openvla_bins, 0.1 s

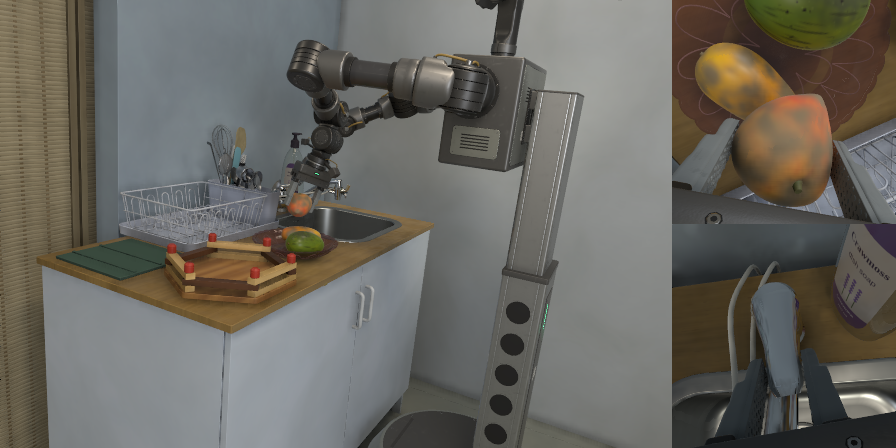R -146 -157 2034, -61 69 39, 38 -19 91, 29. L -109 -57 1591, -39 91 16, -80 -25 -55, 72. Base. Camera 1311, 9 -97 -24

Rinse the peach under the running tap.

128 128 128 128 128 128 0 137 125 148 137 137 129 161 128 128 128
